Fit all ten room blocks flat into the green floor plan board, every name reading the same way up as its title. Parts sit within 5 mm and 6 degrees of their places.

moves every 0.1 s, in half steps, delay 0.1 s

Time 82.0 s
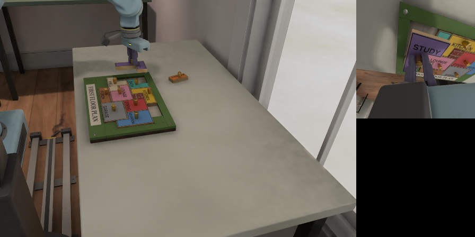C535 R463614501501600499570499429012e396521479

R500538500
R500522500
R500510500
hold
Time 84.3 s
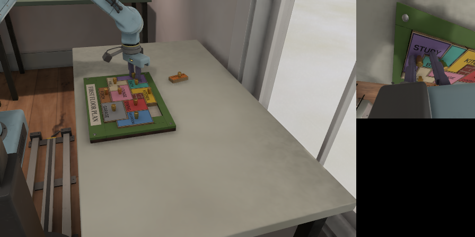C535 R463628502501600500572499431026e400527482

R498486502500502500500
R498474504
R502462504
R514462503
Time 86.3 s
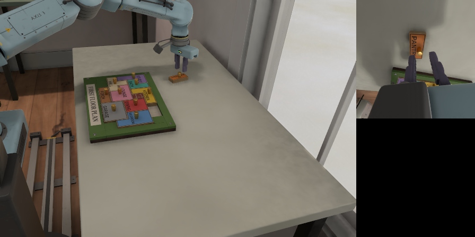C535 R505623513501600499574499432026e434554477

R498510500
R498524500502502500500
R500532500
R502532500500500500474
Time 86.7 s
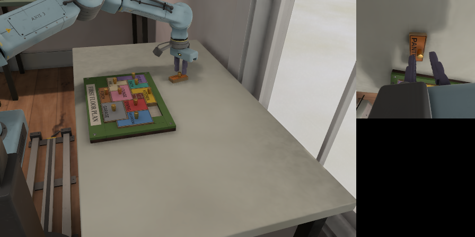C535 R505627513501600500573499432026e433555477

R502522498
R502510498
hold
hold
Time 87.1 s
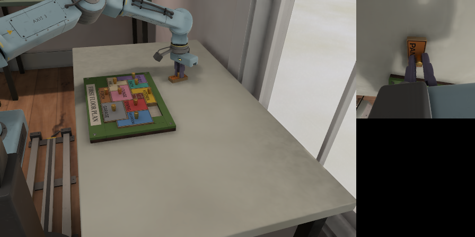C535 R505630513501600500573499432012e434557477

R500488496500496500500
R498472490500492500500
R493452480500482500500
R491440470500474500500
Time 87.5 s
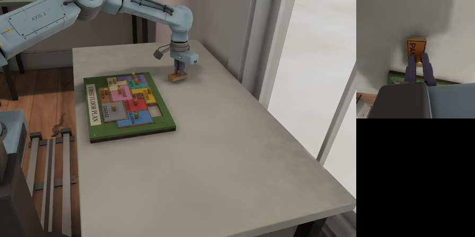C535 R505626511501600500576499435012e434555477

R489446460500468500500
R486464450500464500500
R484484441500462500500e481442481
R482494431500462500500
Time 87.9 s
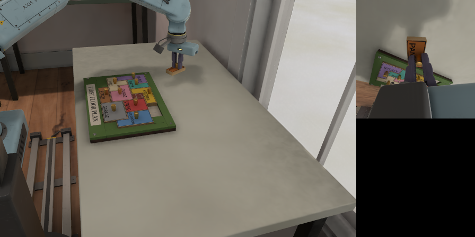C535 R502617502501600501590499457012e430540473

R479498423500462500500
R479498417498462500500
R479500417498462500500
R479500417500462500500
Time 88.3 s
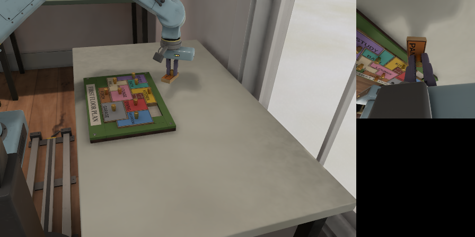C535 R497616484501600500599499484012e427527467

R479498415500462500500
R479498417500462500500
R479502421500462500500
R479504425500462500500e505466458
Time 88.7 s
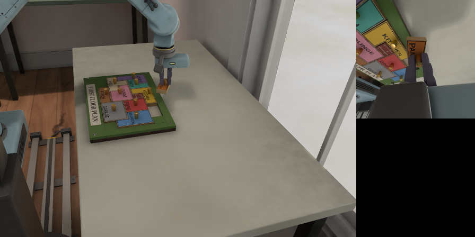C535 R492616466501600501599499514012e428516456

R482508437500462500500e507476464
R486514446498462500500e513484464
R490522454498466500500
R493524466500472500500
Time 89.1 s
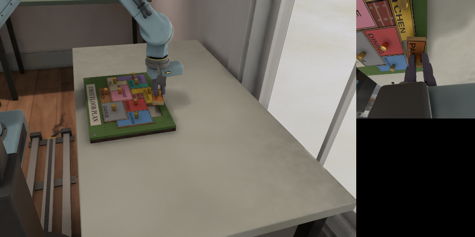C535 R488619453501600500591499541012e430510447

R493518478500480500500
R496510486500488500500
R498504494500494500500
hold
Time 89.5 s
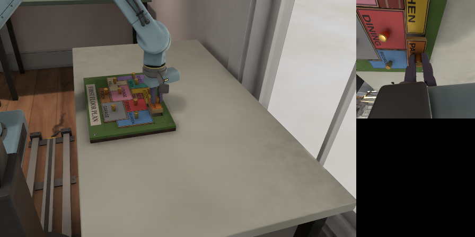C535 R487622448501600500585499553012e432510442

hold
R500508502
R500514502
R498512502
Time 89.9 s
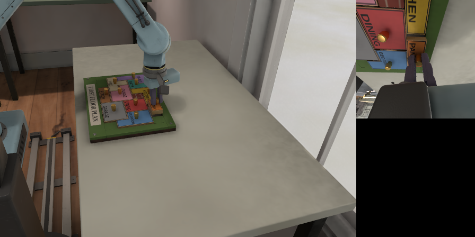C535 R487624448501600500584499554012e433510442

R494508502
R496508502
R498512500
R500512498
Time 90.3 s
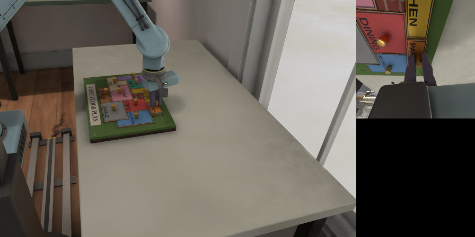C535 R486626449501600500585499553012e434511443

R502510498
hold
hold
R500502500500500500514
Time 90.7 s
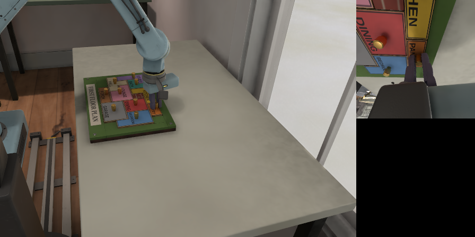C535 R486627448501600500585499553012e435512443

hold
hold
hold
R500498500
R498488500
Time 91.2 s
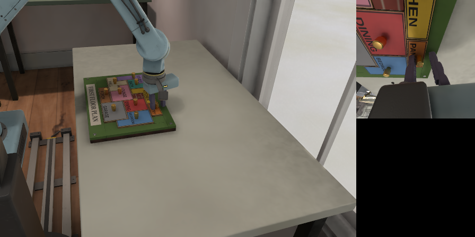C535 R486628448501600500585499553026e435513443

R498476498
R498462498
R498448500500500500540
R500434500500500500540
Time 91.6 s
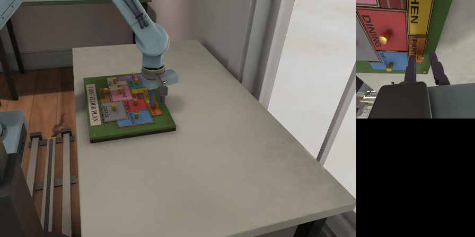C535 R486623448501600500585499553026e432510442

R500424500500500500540
R500426500500500500540e464468487
R500434500e468474491
R502448500
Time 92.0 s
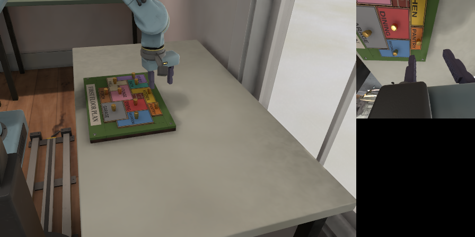C535 R486607448502600501585498553058e424502439

R500460500
R500480500
hold
hold
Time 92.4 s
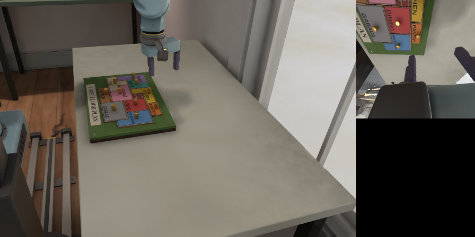C535 R486598448502600501585498553072e420498437

hold
hold
hold
hold
